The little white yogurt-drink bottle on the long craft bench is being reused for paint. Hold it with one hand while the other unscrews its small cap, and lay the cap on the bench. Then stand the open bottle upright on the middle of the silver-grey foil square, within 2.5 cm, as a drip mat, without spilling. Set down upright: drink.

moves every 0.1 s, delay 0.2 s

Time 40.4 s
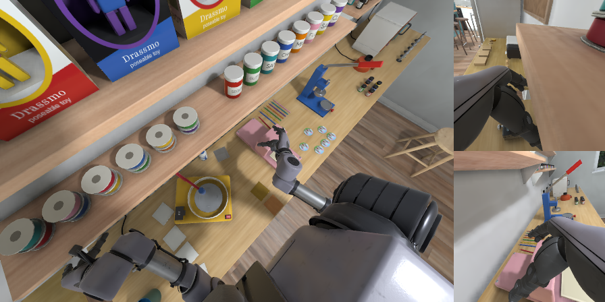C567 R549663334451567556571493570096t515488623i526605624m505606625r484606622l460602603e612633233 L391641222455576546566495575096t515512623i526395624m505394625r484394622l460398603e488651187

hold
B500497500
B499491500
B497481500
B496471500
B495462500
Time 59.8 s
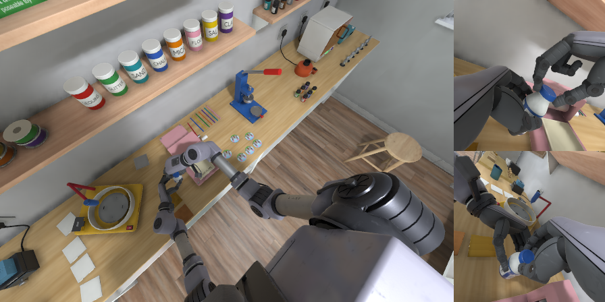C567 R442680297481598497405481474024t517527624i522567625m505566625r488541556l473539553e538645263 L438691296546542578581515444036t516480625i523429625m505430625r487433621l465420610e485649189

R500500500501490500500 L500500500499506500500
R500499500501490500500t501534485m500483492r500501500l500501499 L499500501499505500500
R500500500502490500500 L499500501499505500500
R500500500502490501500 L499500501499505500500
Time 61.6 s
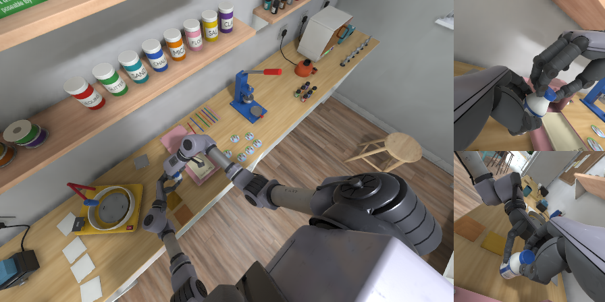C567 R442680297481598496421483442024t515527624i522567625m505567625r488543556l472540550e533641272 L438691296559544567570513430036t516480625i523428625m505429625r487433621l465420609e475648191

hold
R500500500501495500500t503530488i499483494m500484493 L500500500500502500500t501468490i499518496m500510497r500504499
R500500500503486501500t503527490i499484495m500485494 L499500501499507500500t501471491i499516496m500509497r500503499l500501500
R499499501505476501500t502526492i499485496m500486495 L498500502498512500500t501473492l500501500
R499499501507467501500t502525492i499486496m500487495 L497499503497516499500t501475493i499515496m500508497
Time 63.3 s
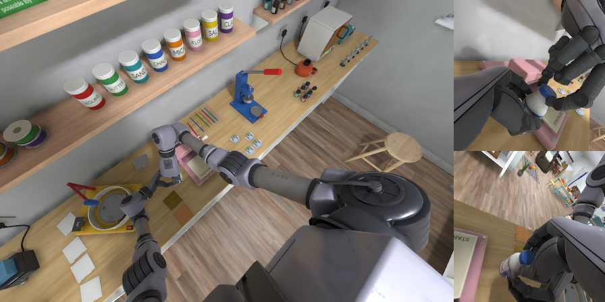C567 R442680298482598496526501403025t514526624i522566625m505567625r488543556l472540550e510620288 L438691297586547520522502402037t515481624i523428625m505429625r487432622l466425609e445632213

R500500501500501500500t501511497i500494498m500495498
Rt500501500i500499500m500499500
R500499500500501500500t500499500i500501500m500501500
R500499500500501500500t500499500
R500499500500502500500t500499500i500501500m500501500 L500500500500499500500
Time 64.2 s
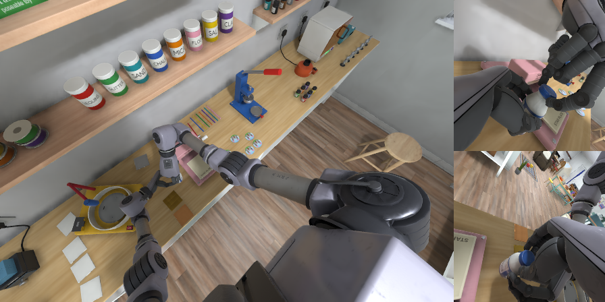C567 R442679298481598496522501402030t514523624i522569626m505569626r488543556l472540550e511621287 L438691297585548522523503403037t515481624i523428625m505429625r487432622l466425609e446633212

R501500500494534499500i500503500m500503500r500497507l501498506 L502500497503483500500
R500500499493537499500t501500500r500499506l500499505 L502500496503482500500
R501500499493537499500 L502500497504482501500
R500500500493538499500i500499500l500500502 L501500497504482501500
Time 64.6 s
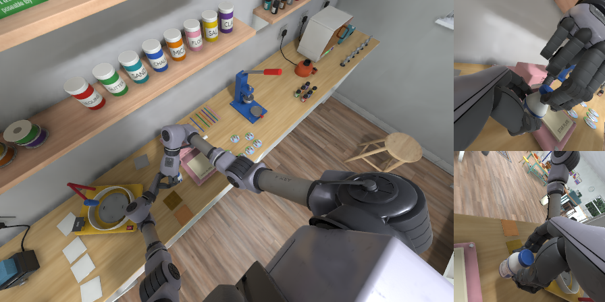C567 R442679298481598497479493402043t514518624i523576626m505576626r489540563l473538556e520631283 L438692297578547541543506410037t515481624i523428625m505429625r487432622l466425609e459643200

R501500500493537499500r500500501 L502500497504482500500
R500500499492537499500 L502500497504482500500
R500500499493537499500 L503500498504482501500
R499500500493537499500 L503500498504482501500
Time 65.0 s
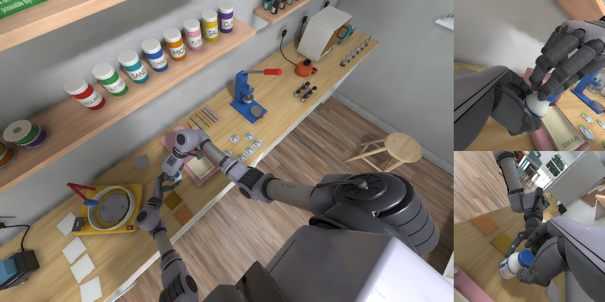C567 R442679298481598497436485424042t515518624i523576626m505576626r489540565l473538559e528638276 L438691296566545559562511422037t515481624i523429625m505429625r487432622l466425609e469647193

R500500500493536499500 L503501498503483501500
R500500499494531499500 L502501498502485500500t503477495i499512497l500501500
R500499499496525499500 L502501499502488500500
R499499500498514499500 L501501500501493500500
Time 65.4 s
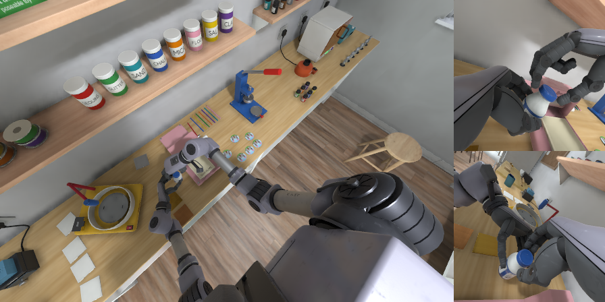C567 R442679298481598496405481474042t515518624i523575626m505576626r489540566l473538559e538645262 L438692296546542578581515443037t515481624i523429625m505429625r487432622l466425609e486649189

L500500501
hold
hold
R501500500500500500500
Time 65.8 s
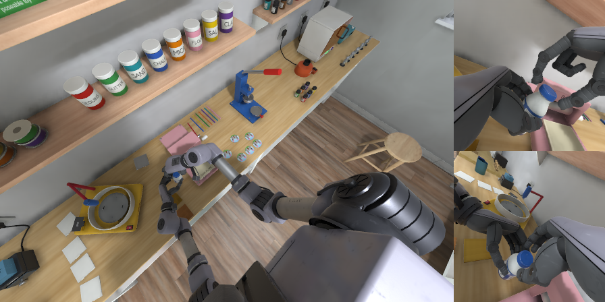C567 R442679298482598496402481492042t515518624i523575626m505576626r489540566l473538559e539645259 L438692296539541582586516451037t516481625i523429625m505429625r487433622l466426609e489648190

R500500500
L500499501
L500499501501500500500
hold
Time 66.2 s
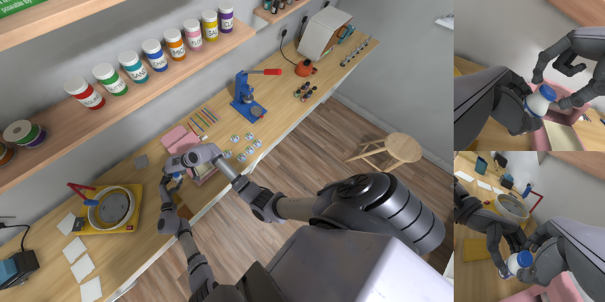C567 R442679297482598496402481492042t515518624i523575626m505576626r489540566l473538559e539646259 L438692296540541582586516451037t516481625i523429625m505429625r487433622l466426609e489649190

hold
hold
Rt500502500i500497500m500497500 L500499500499499500500
Rt500505500i499493500m500494500 L500499500498499501500
R501501500
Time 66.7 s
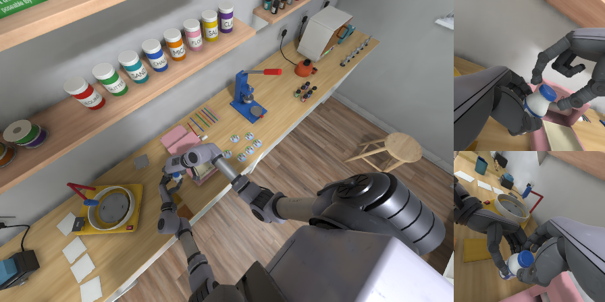C567 R442679297482598496402481492042t515519624i523575626m505575626r489540566l473538559e539645259 L438691296540541582586516451037t516481625i523429625m505429625r487433622l466426609e489648190

Rt500505500i499493500m500494500
Rt500504500i499493500m500494500 L500500500
Rt500504500i500495500m500494500
Rt500503499i500496499m500497499
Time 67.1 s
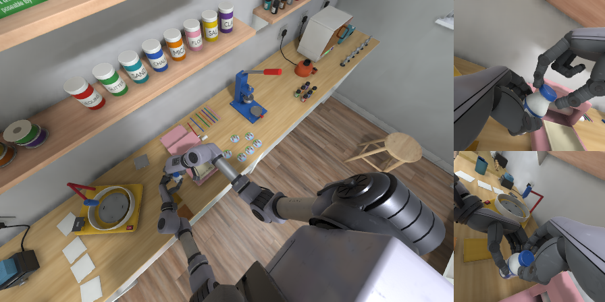C567 R442679297482598496402481492031t515523625i522569626m505569626r489540566l473538559e539646259 L439691296539542582586516451037t516481625i523429625m505429625r487433622l466426609e490648190

R500500500500498500500t501512497i499493497m500495497r500500498l500500499 L499500500500501499500
R500500500502491501500t501520494i499489496m500492495r500500497l500500497 L499499501499505499500
R500499500504481501500t502523494i499488497m500490496 L498499501498509500500
R500499500505471501500i499488497r500500497 L497499502498513500500
